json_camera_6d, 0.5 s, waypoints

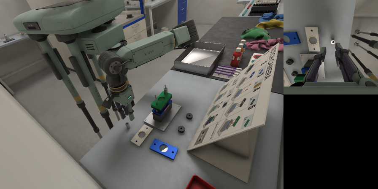R -59 88 613, 16 75 64, -79 -30 54, 28. Base. Camera 532, -16 -75 -64
{"arm": {"position": [-0.059, 0.088, 0.613], "rotation": [-0.599, 0.586, -0.546, -0.785, -0.295, 0.545], "gripper": 0.028}, "base": [0.000, 0.000, 0.000]}

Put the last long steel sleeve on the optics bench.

{"arm": {"position": [0.027, -0.029, 0.576], "rotation": [-0.598, 0.589, -0.543, -0.785, -0.297, 0.543], "gripper": 0.028}, "base": [0.000, 0.000, 0.000]}
